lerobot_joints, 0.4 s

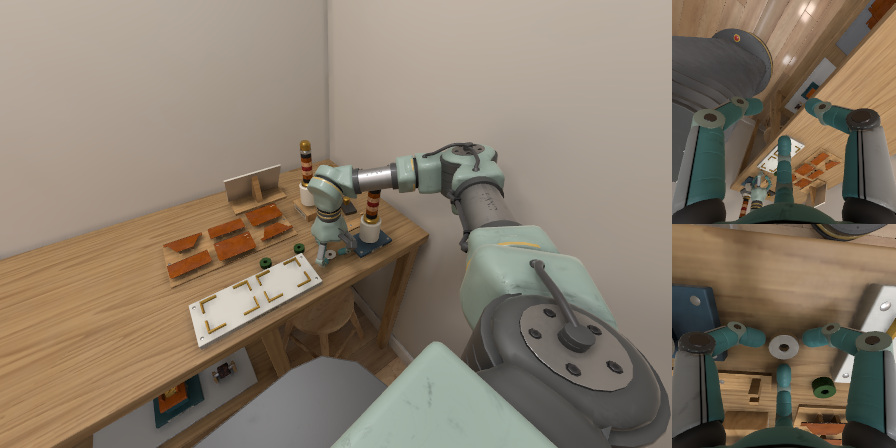R joints 84 57 -100 101 -123 91 138, 476 -341 4, 0 0 -100, 50 86 0, 46, tips 0 -31 133, 27 15 133, -27 15 132. L joints 113 63 -67 135 -107 144 85, 278 281 302, 0 0 -100, 50 87 0, 55, tips 0 36 146, 31 -18 146, -31 -17 146. Torso joints 365. Base. Head -39 42. Camera 91 -53 556, 58 -47 -67, -63 -78 0
{"right_j1.pos": 84.0, "right_j2.pos": 57.4, "right_j3.pos": -99.6, "right_j4.pos": 101.1, "right_j5.pos": -123.4, "right_j6.pos": 91.0, "right_j7.pos": 138.1, "right_grip.pos": 32, "right_thumb_x.pos": 0.0, "right_thumb_y.pos": -30.8, "right_thumb_z.pos": 132.6, "right_index_x.pos": 26.8, "right_index_y.pos": 15.2, "right_index_z.pos": 132.8, "right_middle_x.pos": -26.8, "right_middle_y.pos": 15.3, "right_middle_z.pos": 132.4, "left_j1.pos": 112.5, "left_j2.pos": 62.6, "left_j3.pos": -67.4, "left_j4.pos": 134.6, "left_j5.pos": -107.5, "left_j6.pos": 143.8, "left_j7.pos": 84.9, "left_grip.pos": 39, "left_thumb_x.pos": 0.0, "left_thumb_y.pos": 35.7, "left_thumb_z.pos": 146.2, "left_index_x.pos": 30.7, "left_index_y.pos": -18.0, "left_index_z.pos": 146.3, "left_middle_x.pos": -31.0, "left_middle_y.pos": -17.2, "left_middle_z.pos": 146.0, "t1.pos": 364.8, "forward.pos": 0.0, "left.pos": 0.0, "turn_left.pos": 0.0, "pan.pos": -38.7, "tilt.pos": 41.8}

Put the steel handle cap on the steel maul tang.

{"right_j1.pos": 83.5, "right_j2.pos": 57.3, "right_j3.pos": -99.5, "right_j4.pos": 100.8, "right_j5.pos": -123.6, "right_j6.pos": 90.4, "right_j7.pos": 138.2, "right_grip.pos": 32, "right_thumb_x.pos": 0.0, "right_thumb_y.pos": -31.0, "right_thumb_z.pos": 132.7, "right_index_x.pos": 26.7, "right_index_y.pos": 16.3, "right_index_z.pos": 132.7, "right_middle_x.pos": -27.1, "right_middle_y.pos": 15.4, "right_middle_z.pos": 132.5, "left_j1.pos": 112.5, "left_j2.pos": 62.6, "left_j3.pos": -67.4, "left_j4.pos": 134.6, "left_j5.pos": -107.5, "left_j6.pos": 143.8, "left_j7.pos": 84.9, "left_grip.pos": 39, "left_thumb_x.pos": 0.0, "left_thumb_y.pos": 35.8, "left_thumb_z.pos": 146.2, "left_index_x.pos": 30.8, "left_index_y.pos": -18.1, "left_index_z.pos": 146.2, "left_middle_x.pos": -31.1, "left_middle_y.pos": -17.3, "left_middle_z.pos": 146.0, "t1.pos": 364.8, "forward.pos": -0.1, "left.pos": 0.1, "turn_left.pos": 0.0, "pan.pos": -38.7, "tilt.pos": 41.8}
